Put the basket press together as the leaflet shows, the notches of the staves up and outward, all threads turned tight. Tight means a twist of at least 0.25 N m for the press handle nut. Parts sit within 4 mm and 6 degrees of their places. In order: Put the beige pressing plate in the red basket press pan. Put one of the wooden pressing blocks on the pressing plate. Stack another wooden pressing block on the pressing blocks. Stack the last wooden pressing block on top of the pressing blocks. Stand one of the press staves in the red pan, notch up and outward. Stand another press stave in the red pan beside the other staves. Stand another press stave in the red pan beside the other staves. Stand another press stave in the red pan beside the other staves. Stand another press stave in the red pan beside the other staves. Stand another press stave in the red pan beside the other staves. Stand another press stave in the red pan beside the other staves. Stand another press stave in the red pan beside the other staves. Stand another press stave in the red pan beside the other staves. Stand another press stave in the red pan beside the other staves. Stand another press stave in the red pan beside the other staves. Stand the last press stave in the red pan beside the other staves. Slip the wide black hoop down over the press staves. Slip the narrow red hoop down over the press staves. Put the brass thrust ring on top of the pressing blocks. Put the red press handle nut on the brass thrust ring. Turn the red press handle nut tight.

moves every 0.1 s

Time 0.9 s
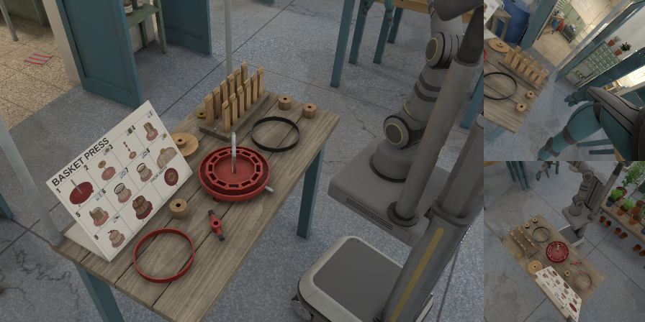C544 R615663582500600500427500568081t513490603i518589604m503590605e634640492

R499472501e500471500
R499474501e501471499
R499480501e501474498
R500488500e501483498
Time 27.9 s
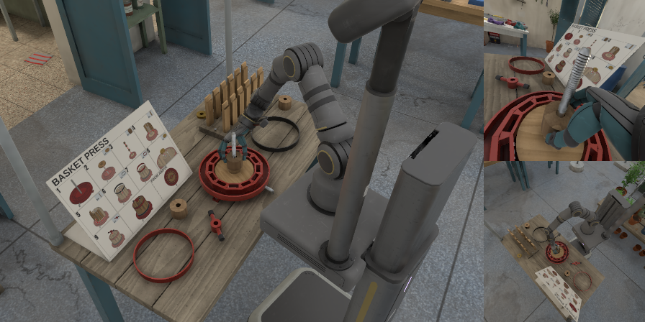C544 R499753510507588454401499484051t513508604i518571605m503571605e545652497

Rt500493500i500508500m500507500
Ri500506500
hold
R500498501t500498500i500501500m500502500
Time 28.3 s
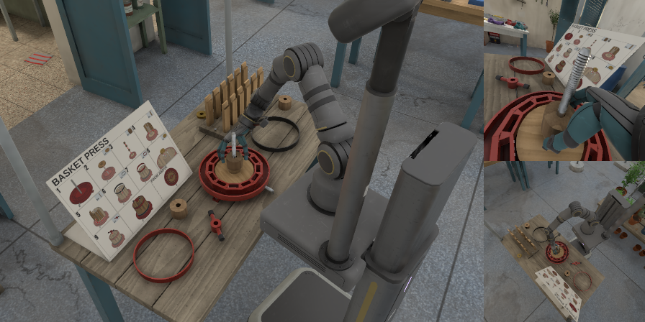C544 R499753510507588454401499484064t513501605i518578605m503578605e545652497

R499488506
R499476514t500498500i500502500m500502500
R501463526500503500500t500498500
R505460536501507500500
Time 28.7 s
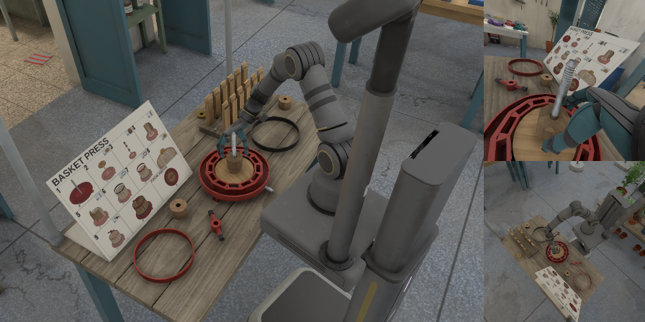C544 R499747514507588454401499484068t513499604i518580605m503580605e546650496

R516471547501516500500
R527487554501523500500m500501500
R535501559501529500500
R539508560502531500500t500499500i500501500
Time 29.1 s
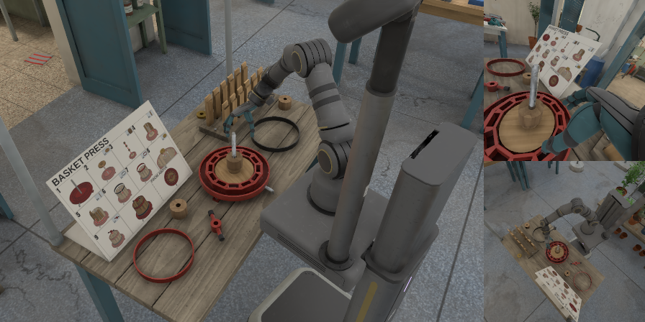C544 R505740529497589454400500505070t513498604i518580605m503581605e551649497

R539510560502533499500
R539511560502533499500
R539511560502533499500
R539511560502532499500m500501500e512512513
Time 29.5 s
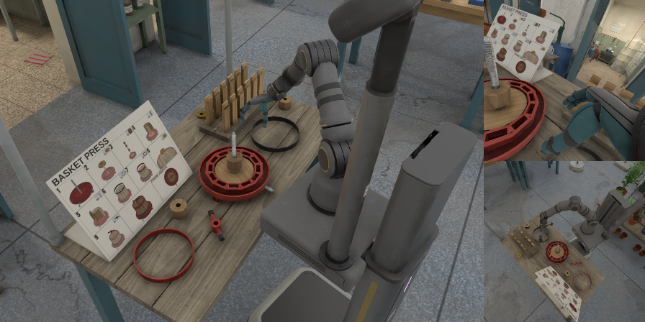C544 R516744549482590460408500540071t513497604i518581605m503581605e557652501

R539511559502532499500
R539510559502532498500
R538510559502533498500
R538510559502533498500t500499500i500501500
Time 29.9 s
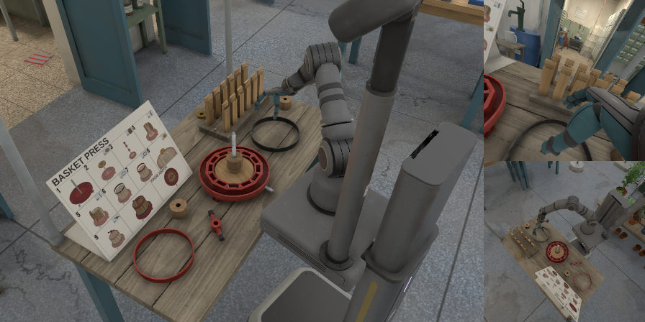C544 R528747568471591469428500569072t513497604i518581605m503582605e560656506

R537511559502533498500
R537510559502532498500m500501500
R537510559502532498500
R537510559502532498500
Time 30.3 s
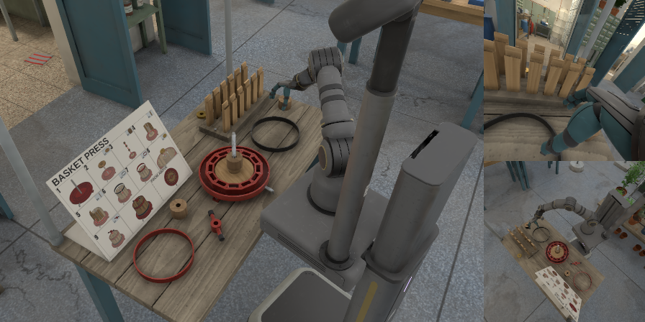C544 R540750587464592482456501590073t513496604i518582605m503582605e563663510

R536510559501533498500
R534510557501532498500
R529509549501528498500
R523507539501521499500
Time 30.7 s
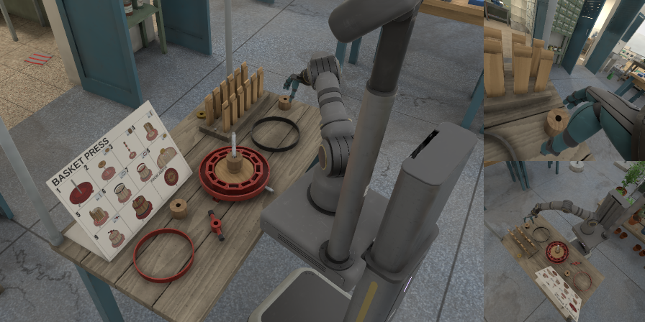C544 R551754606462592495490501599074t513496604i518582605m503582605e564673515

R513504524501513499500
hold
R501500504
hold
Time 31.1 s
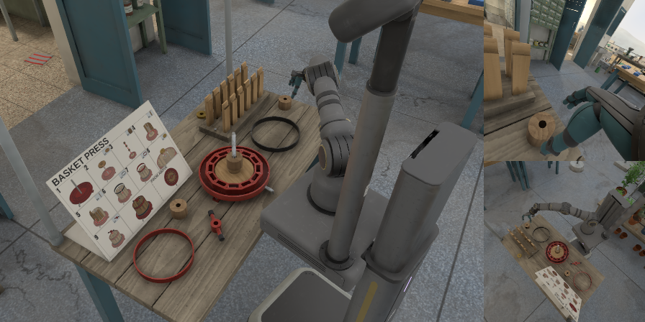C544 R555755612462593500501500600074t513496604i518582605m503582605e564678516

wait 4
R499500499
hold
hold
R499499500
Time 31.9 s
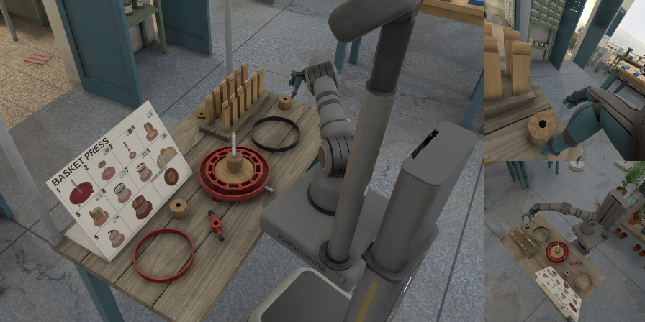C544 R555755612463593500501500600074t513496604i518582605m503582605e563678516

hold
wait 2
R496510499t500501500i500499500m500499500
R492520499500501500500t500502500i500498500m500498500
R488529499t500505501i500497501
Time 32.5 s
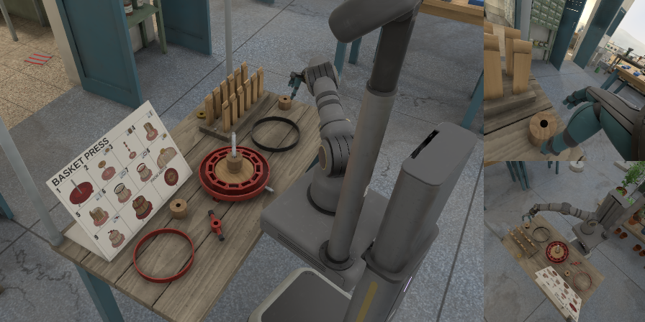C544 R554757612463593500501500600072t513497604i518581605m503582605e563679516

R487531500t500502500i500498500m500498500
R488530500t500503500
R489526500t500506500i500496500m500498500
R492518500t500501500i500501500m500499500
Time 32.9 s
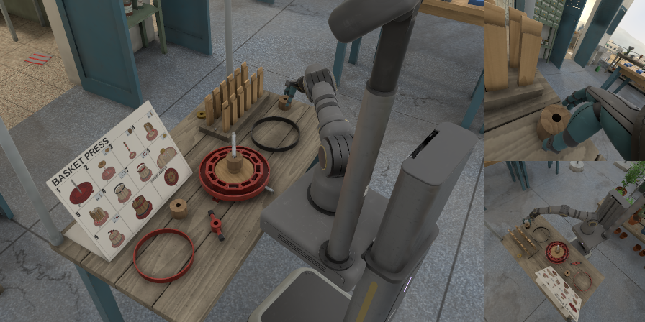C544 R550767612463593500502500600065t513502605i518578606m503580605e563686517

Rt500498500i500501500
hold
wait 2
Rt500501500i500499500m500497500
Rt500504500i500496500m500495500
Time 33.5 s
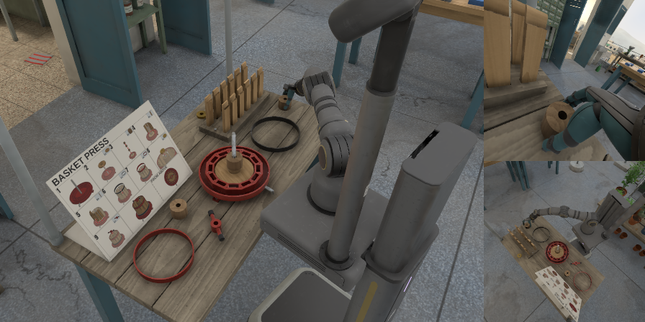C544 R549769612463593501502500600066t513500605i518579606m503579605e562687518

Rm500495500
Rt500504500i500496500m500495500
Rt500503500i500496500m500495500
Rt500503500i500496500m500495500
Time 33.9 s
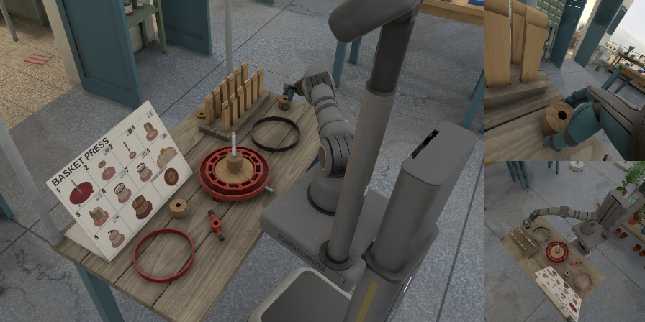C544 R549769612463593501502500600056t513504605i518574606m503572605e562687518

Rt500503500i500496500m500495500
Rt500503500i500496500m500495500
Rt500503500i500496500m500495500
Rt500499500i500496500m501500500
Ri500496500m500501500
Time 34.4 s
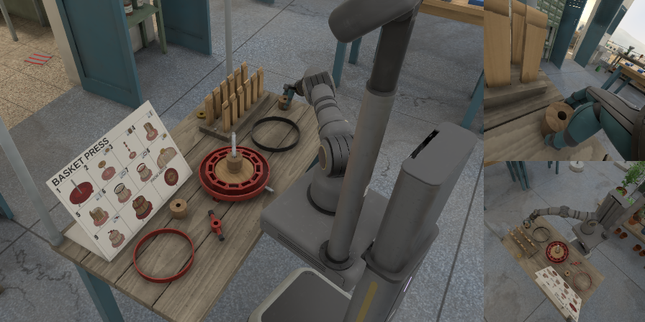C544 R549769612463593501502500600050t513506605i518569606m503567606e562687518

Rt500501500i500499500m500499500
Rt500507500i500498500m500497500
Rt500512499i500495499m500495499
R500497500t500512499i500494499
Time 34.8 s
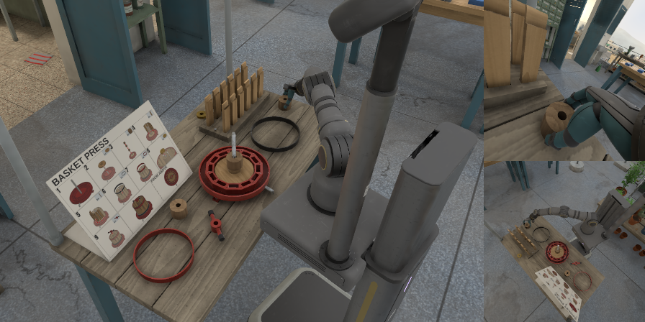C544 R549769612463593501502500600047t513507605i518568605m503567605e562687518

R500486499500499500500t501512499i500493499m500494499e495490498
R499474495500496500500
R495466480500487500500
R491464463500477500500t500512499i499491499m500495499
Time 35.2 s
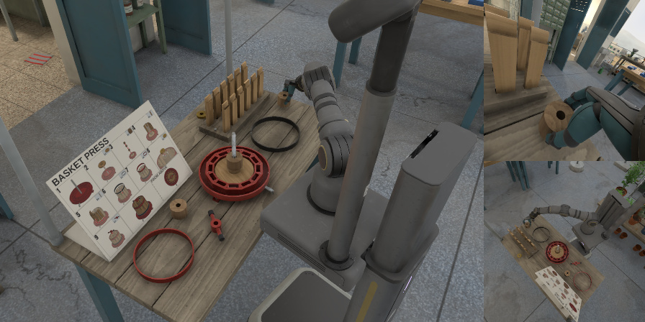C544 R548762609463593498495500600045t513508604i518567605m503565605e561682517

R487466449500468500500
R484468442500463500500
R483470439500461500500
R482471438499460500500
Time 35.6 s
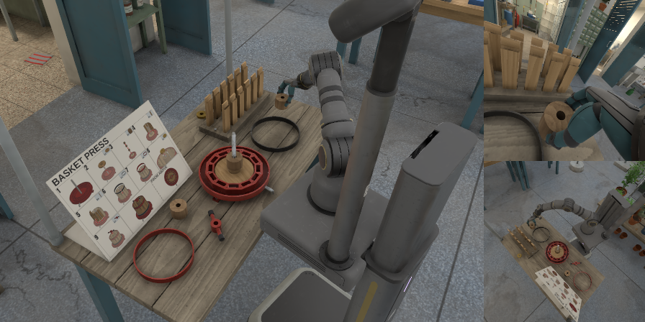C544 R544753593466593487463499593045t513508604i517567605m503565605e564667512

R482471439499460500500
R481471439499460500500
R479471440499460500500
R477471440499460500500
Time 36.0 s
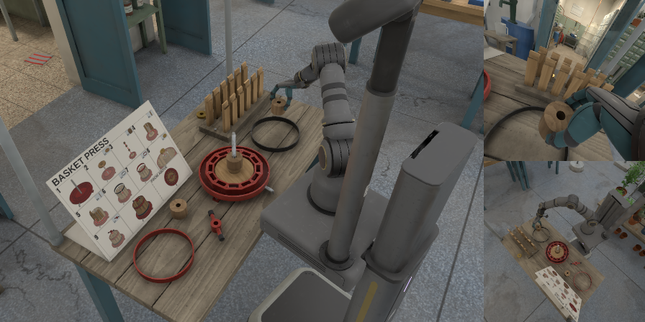C544 R539744574475593474428500569045t513508604i517567605m503565605e564656507

R474471441499460500500
R471471441499460500500e487480481
R469471442499459500500e485482481
R467471443499459500500e484483481
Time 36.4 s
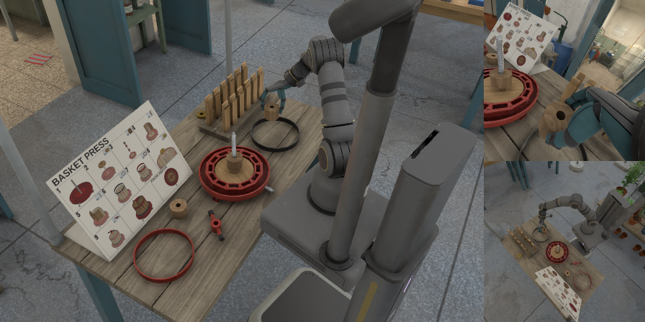C544 R530734552490593465404500527045t513508604i517567605m503565605e561649500

R465471445498459500500
R463471446499460500500
R461471447499460500500
R459471448499461500500
